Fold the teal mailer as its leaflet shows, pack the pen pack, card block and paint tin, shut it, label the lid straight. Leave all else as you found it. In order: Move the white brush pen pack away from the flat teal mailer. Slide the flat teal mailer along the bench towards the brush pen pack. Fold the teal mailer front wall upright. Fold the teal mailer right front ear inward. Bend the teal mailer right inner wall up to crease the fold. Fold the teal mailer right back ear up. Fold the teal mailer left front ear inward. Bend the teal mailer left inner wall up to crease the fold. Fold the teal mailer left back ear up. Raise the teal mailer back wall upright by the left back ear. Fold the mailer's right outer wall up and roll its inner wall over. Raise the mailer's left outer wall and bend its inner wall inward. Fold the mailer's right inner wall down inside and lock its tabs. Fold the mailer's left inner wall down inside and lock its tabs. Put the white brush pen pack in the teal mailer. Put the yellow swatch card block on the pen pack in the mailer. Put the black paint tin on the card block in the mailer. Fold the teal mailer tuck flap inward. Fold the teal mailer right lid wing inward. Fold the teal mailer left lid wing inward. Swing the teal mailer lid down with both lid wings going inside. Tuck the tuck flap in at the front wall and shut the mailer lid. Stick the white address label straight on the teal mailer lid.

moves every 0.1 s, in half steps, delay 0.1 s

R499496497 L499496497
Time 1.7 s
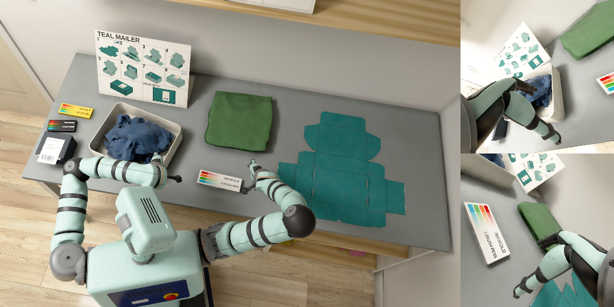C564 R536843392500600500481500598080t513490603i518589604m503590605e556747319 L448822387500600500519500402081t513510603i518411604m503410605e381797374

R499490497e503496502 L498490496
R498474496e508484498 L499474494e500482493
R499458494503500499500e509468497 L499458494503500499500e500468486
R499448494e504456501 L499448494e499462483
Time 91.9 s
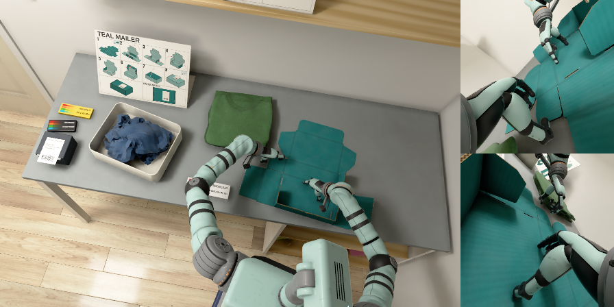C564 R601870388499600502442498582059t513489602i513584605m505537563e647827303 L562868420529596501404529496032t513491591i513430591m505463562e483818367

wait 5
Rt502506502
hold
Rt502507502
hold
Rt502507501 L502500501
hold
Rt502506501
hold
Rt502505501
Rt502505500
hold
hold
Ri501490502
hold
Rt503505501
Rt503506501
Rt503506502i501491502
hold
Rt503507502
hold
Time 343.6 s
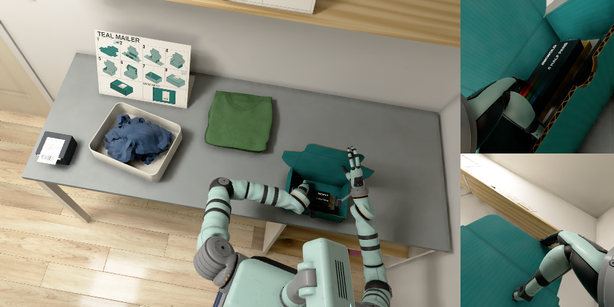C564 R621810398479526594495403525080t513486601i518594602m503593603e646844284 L590871382501600502455502411081t513515601i518407602m504406602e505817367

R494514470 Lm499501502
R491516463i500496500 Lm500499500
R492522461i500494501 Lt500495502i500503501m500500501
R492530464i500490502m501497501 Lt500493502i500504501m500501500
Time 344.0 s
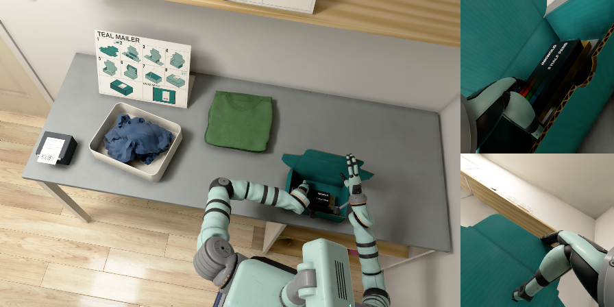C564 R619813391479525595495403525080t513486601i518601598m503596602e645847278 L590871382501600502455502411081t513515601i518407602m504406602e505817367

R493538467i500487504m501495502
R494548472i499483507m500492503
R499560483m500487505
R509564494489500498500i498478510m499484506
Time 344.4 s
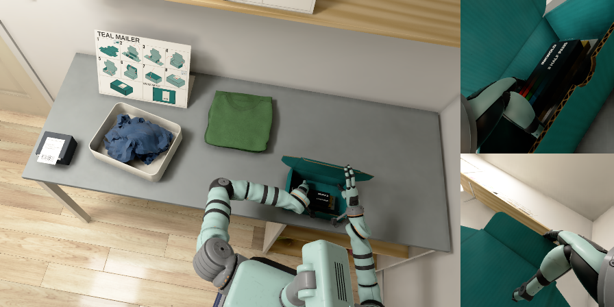C564 R617819382480524595495403524080t513486601i519604595m504601601e641851269 L589871381500600501455501411081t513513602i518410602m504404601e505817368

R516554498485500497500i498479508m499489503
R514548500482500498500t502500501i498485506
R510540499482500498500t502500500 Li500501501
R504512483488500497500t499500500i499493502m499497501
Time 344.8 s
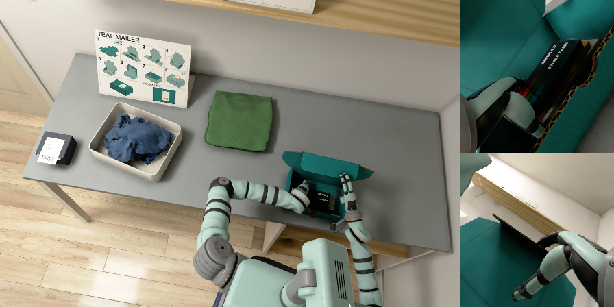C564 R619831381480534592493406533080t514486602i518585605m504590605e642851264 L590871382500600501455501411081t513513602i518410603m504405601e505817368

R503484459i499497501
R519476438491502499500i499500500m499500500
R542484432485502497500i499502499m500502499
R566502462485500497500i499503499m500504498
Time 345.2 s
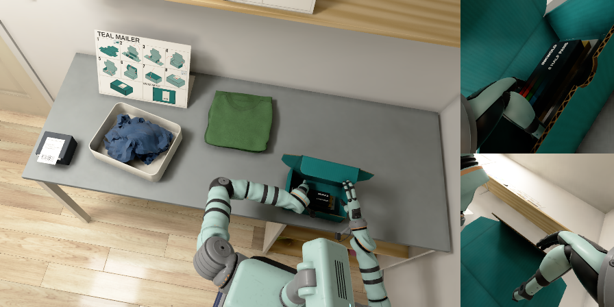C564 R623829370482541589491409540080t512486601i517584605m503588605e649848255 L590871382500600501455501411081t513513602i518410603m503405601e505817368

R583520501487500498500i500506498m500504499
R590528527487500498500i501507498m500502499
R588530533487502498500i501506498
R585532534488502497500
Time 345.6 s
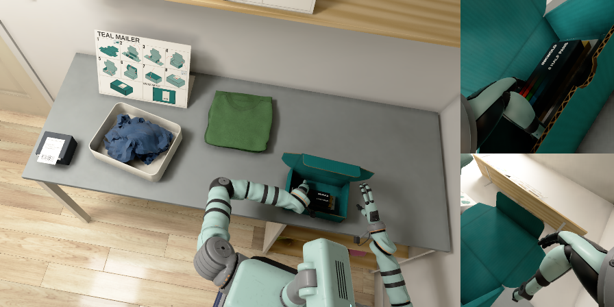C564 R641834371482550585490413549080t512486601i517590603m503593603e663837251 L590871382500600501455501411081t512513602i517410603m503405601e505817368

R583530537488502497500
R565522554491502499500t501500500
R539514568494502498500
R504506555
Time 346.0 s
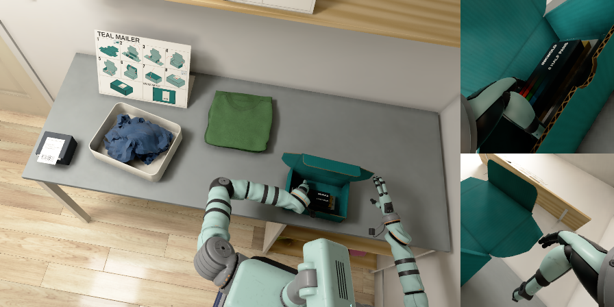C564 R657840381483556581489417555080t513486601i518593602m503593603e670829259 L590871382500600501455501411081t512513602i517410603m503405601e505817368

R480500530
R472498499
R473498475
R475500465
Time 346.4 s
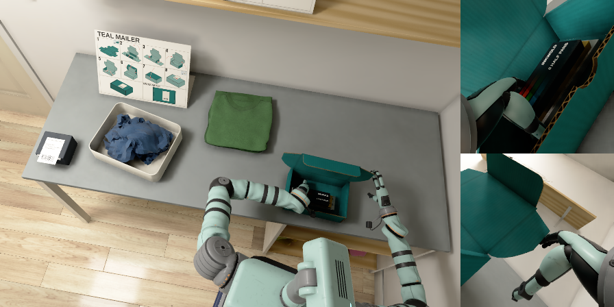C564 R654841385484557581489418556080t513486601i516593602m503593603e669829266 L590871382500600501455501411081t512513602i517410603m503405601e505817368

R471500464
R461500468498502499500
R455498473499506497500i504500500
R452494478501510498500i504500500
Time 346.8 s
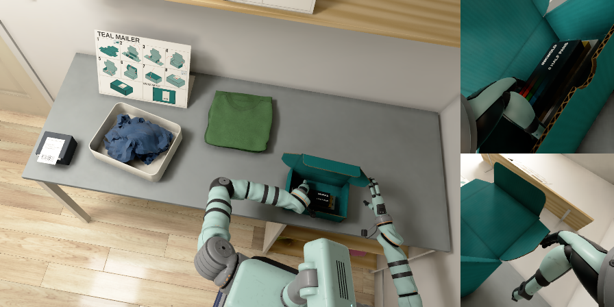C564 R649841377486557581491418557080t513486601i515593602m503593603e668832258 L590871382500600501455501411081t512513602i517410603m503405601e505817368

R452492483500514500500i504500500e463538483
R450490489498518499500i504501500
R448488495501520498500
R450492501501518498500
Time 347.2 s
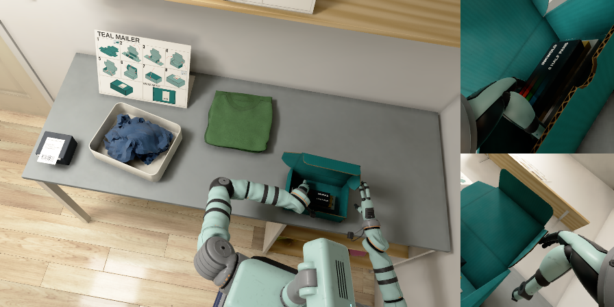C564 R639840374495558582498418558080t513486601i519592603m503593603e659841254 L590871382500600501455501411081t512513602i517410603m503405601e505817368

R455494504500516500500
R469496504500510500500
R486496503501504498500i501502499
hold
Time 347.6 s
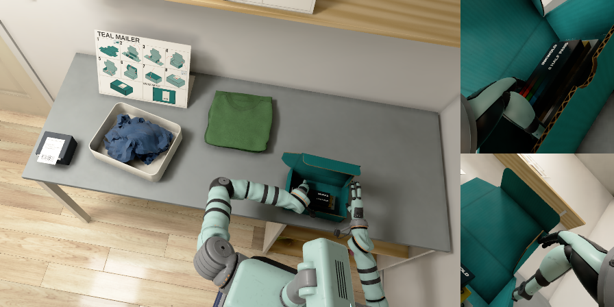C564 R631839374504557582503418557080t513486601i519592603m503593603e647849256 L590871382500600501455501411081t513513602i517410603m503405601e505817368

Ri501502499
hold
R498498496498500499500 Lt500496501
R498494477494498498500 Lt500499500m500501500
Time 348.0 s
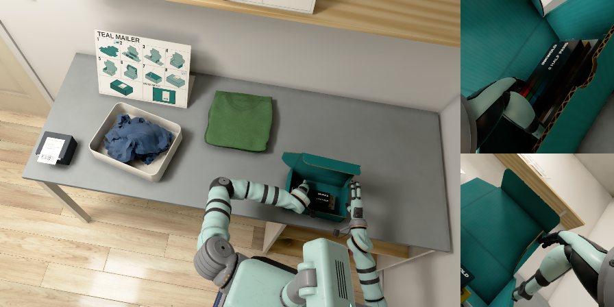C564 R631839374504557582503418557080t513486601i518593602m503593603e646850256 L590871382500600501455501411081t513513602i517410603m503405601e505817368

R500488457490498501500i501501500 Lt500501500i500499500m500499500
R501486448490500501500 Lt500501499i500498499m500498499
R498488451488500500500 L497512501t500502498i500497498m500497498
R488496478478498500500i499499500 L497498501t500502499i500496498m500496498
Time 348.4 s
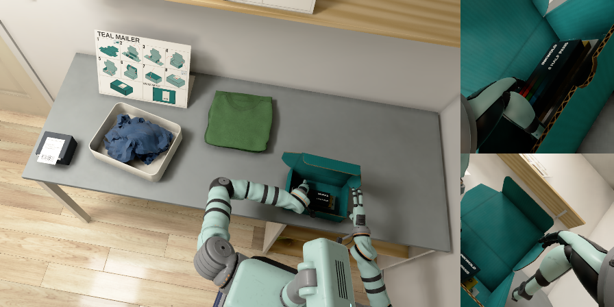C564 R631837364504563578503422563080t513486601i519594602m503593603e651847249 L590871382501600501455501411081t512514601i517409603m503405601e505817368

R478504505468496501500 L497478501t500503499i500496498
R474506514466496501500i499499500 L498436503i500497498m500500501
R472506513464496500500e531472566 L496402499500498500500t500502498i500497498m500502501e497450522
R472506513464496500500e524474573 L488392497504500498500t500502499m500501501e492444523
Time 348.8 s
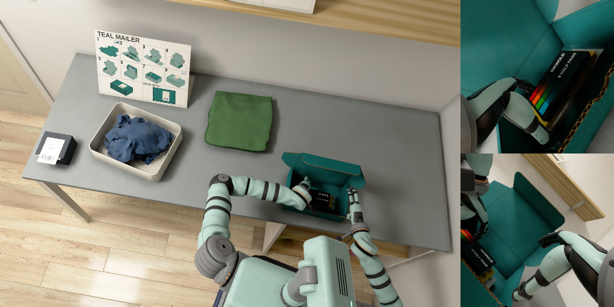C564 R627839365501579561502439579080t513486601i518593602m503593603e659841255 L590862383500600500455500411081t512517600i517405600m503402600e504814369

R476508515464498500500e514480574 L476398496510502495500i500498499m500499500
R478512519464498500500 L452428500518504490500
R479514525464496500500 L431460503526506486500
R480516527464496500500 L421476504531508482500i501499500
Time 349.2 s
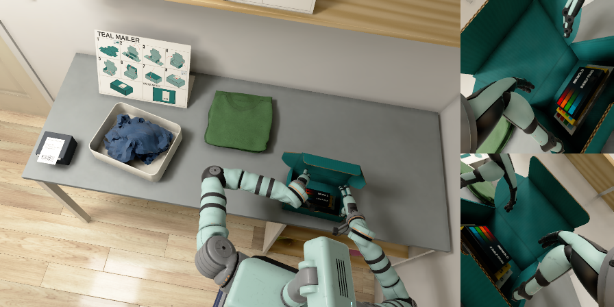C564 R622843368500593538500462593080t513486601i518593602m503593603e662837270 L582844383506599511453513412081t512519599i517403599m503402600e497805373

R484516528464498500500 L421480504532508480500
R485520526467498500500 L429484506533506483500
R486528525467498500500 L436490511533506483500e411494471
R490546520474498500500 L446496517532506480500e420490469
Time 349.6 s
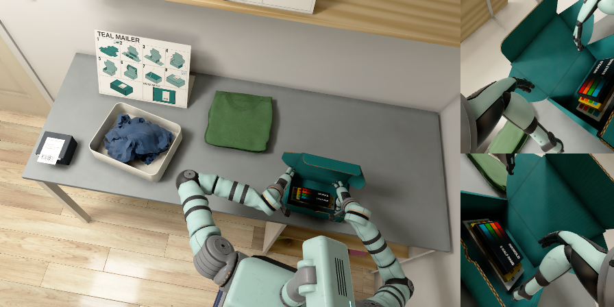C564 R619848373500599512498488599080t513486601i518593602m503593603e660832286 L567840385521592534453540422081t512519599i518402599m503402600e476806369

R494564513483498501500 L455500525532506480500
R497576505 L463504531530506479500
R498576499 L467510536530506479500
R499556497 L471512541533506479500
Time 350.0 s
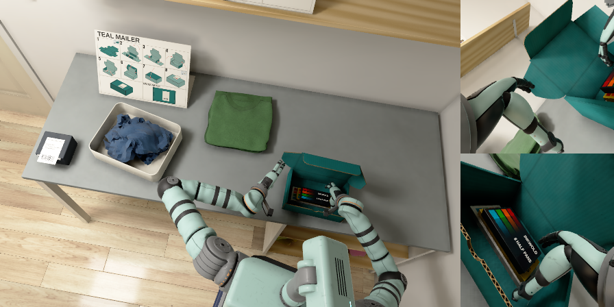C564 R617864376500600500497500600080t513486601i518593602m503593603e656834290 L558840392536577553457564436081t512519599i518402599m503402600e460805362

R499532497 L479510546530506479500
R501522498 L502510563523504484500e510516499
R501520498 L521508574517504489500e532516516
R502518497 L528502545509502494500e531516515
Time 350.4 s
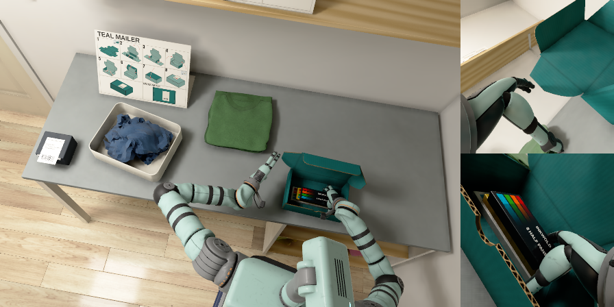C564 R617871376500600501497499600080t513486601i518593602m503593602e654837288 L556842405548560565465580452081t512519599i518402599m503402600e457808358

Rm501500502 L526500505e523516508
R502516497496500499500t500503501m501502500 L517498478
Rt500508502i499497501m500500501 L508498465
Rt500509502i499496501 L506500458
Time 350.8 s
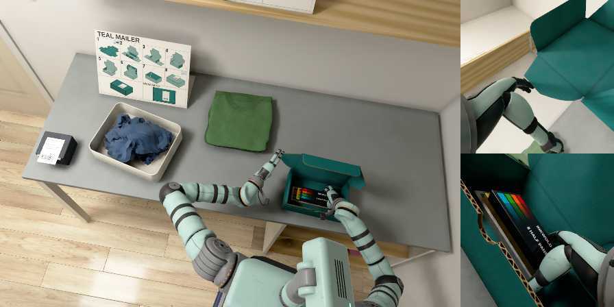C564 R617871376500600502498498600080t513486601i518593602m503594602e654837287 L560842406549557566466582454081t512519599i517402599m503402600e461812359

Rt500509503 L510500456
Rt500507502i500499501m501499501 L518500454502498501500
L527498455501494503500e521528497
L534494458501490503500e534534499
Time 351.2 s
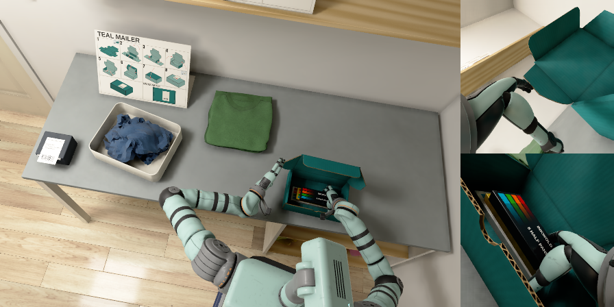C564 R617871376500600501498499600080t512487602i517590603m502594602e654837288 L562843396548557567468582453081t512519599i515402599m503402600e461816357

Ri500499500 L538490463501486503500i504500500e545546496
L541490470499482502500i504500500e553554492
L544490473499480502500i504499499e563556488
L545492479502480501500i503498499e568552484
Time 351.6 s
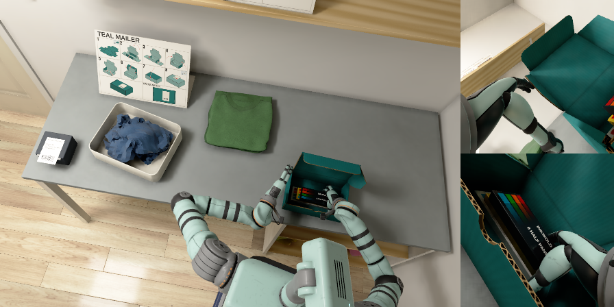C564 R617871376500600501498499600080t513487602i517590603m503594601e654837288 L569841389539557572473582449081t512519599i518404600m503402600e471826356

L543496482502482501500e566546483
L529496488i502497499
hold
L506496499500500500500t505501500
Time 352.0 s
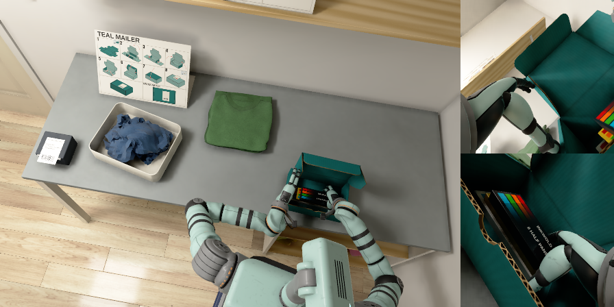C564 R617871376500600501497499600080t513487602i517590603m503594601e654837288 L576841386531557576478582447081t508519598i519402599m503402600e483835353

Lt507501500
L500496500498502499500t508501500
Rt500503501i500501500m501500501 L481486504491510496500i501499500
R501512498t499498499i500505498m501502500 L457476508483518494500t508501499
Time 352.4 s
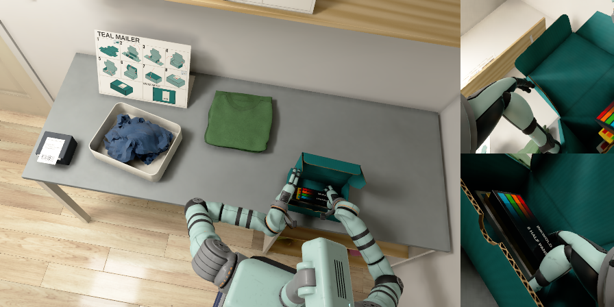C564 R617871376500600501497499600080t513487602i517590603m503594601e654837288 L575840386533558574477581447081t511519598i519402599m503402600e482835353

R501500498t499494497i500507497m500504499 L446474510481522492500t503500500e411432516
R501480498t499493496i500507496 L444474509481524492500t498500500i500499499e410418513
R500440500m500505499 L442472508481524492500e411410504
R501404496i500501499m500502500 L446472506483520494500i499501500e421412496
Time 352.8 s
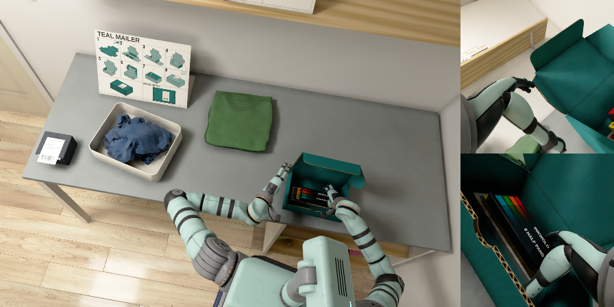C564 R618868376500600500498500600080t512481599i518597600m503598601e654836288 L564836388548566558472574439081t515520598i519401599m503402600e464821356

R502392489503500502500t501500500 L467482500488512497500
R509396482507502504500m500499500 Li499501501
R522420462515504510500 Lt499499500
R533448445522504514500
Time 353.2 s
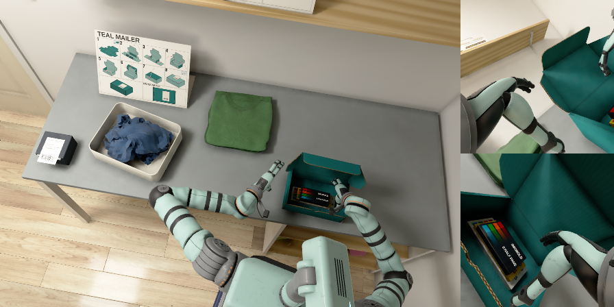C564 R619846373497600505499495600080t513481598i518598599m503599601e659830291 L558833388554568549469570436081t513520598i518402599m503402600e453809355

R523472460517502511500
R508490484 L499496497
hold
hold
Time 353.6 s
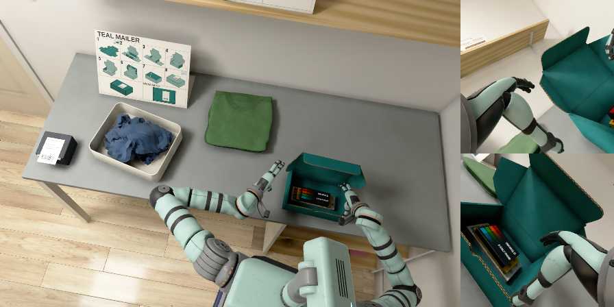C564 R623841367491599514501486599080t513481598i518598599m503598600e664830281 L558833388553569550469571436081t513519598i518402599m503402600e453809355

R498498499
hold
R501498496 L503498495
R503498495
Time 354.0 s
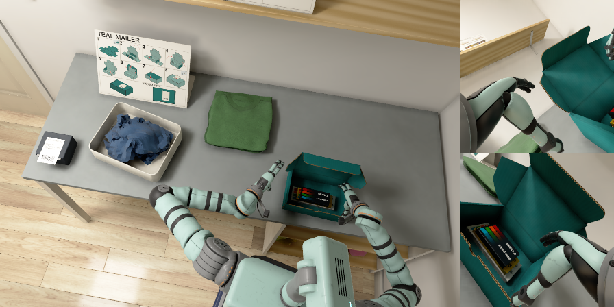C564 R623841367491599514501486599080t513481598i518598599m503598600e664830281 L558833388553569550469570436081t513519598i518402599m503402600e453809355

hold
hold
hold
R528492487506496513500t500505502i500495503m500494503 L503490514490508493500t500495503i500507504m500505503
R554486476512492525500t500510505i500489506m500488505 L506482530480518487500t500490505i500513506m500511505
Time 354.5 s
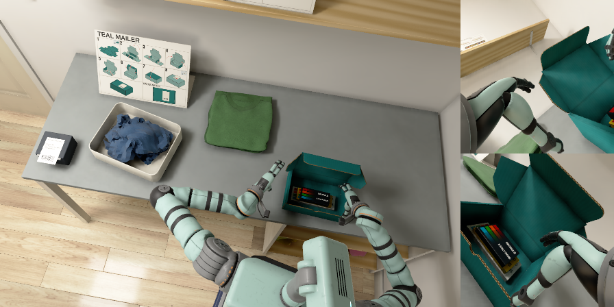C564 R623841367491599514501486599080t513481598i518598599m503598600e665830280 L558833388553569550469570436081t513519598i518402599m503402600e454809355

R563482472515490529500t500510505i500489506m500488504 L508478536475520486500t500490505i500514505m500512504
R565482478515490529500i500487503m500489502 L506478535475518486500t500492504i500512503m500511503
R563482488513490528500t500508502i500489501m500489500e510496452 L505478537474518485500t500493502i500509501m500509501
R559480500513490528500t500510501i500489500m500487500 L505480539474520485500t500491501i500511500m500512500
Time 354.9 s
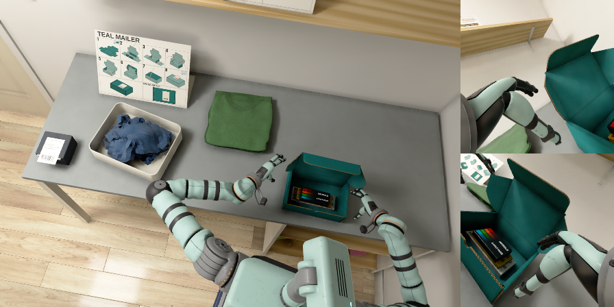C564 R635838362470593522497476597080t513490603i518586605m503585605e670828264 L560830395566569529466562429081t512509603i518417605m503414605e451800357

R557478515512490529500i500489500m500488501 L507480538477520485500t500489501i500511500m500512500
R556476527510488528500t500506500i500495500m500495500 L505478537477518485500t500490500i500504500m500507500
R553476532510488528500t500509500i500495500m500496500 L510480535474518485500t500492499i500504500m500505500
R548474536509488530500t500505500 L521480530474518488500t500502500i500502500m500501500
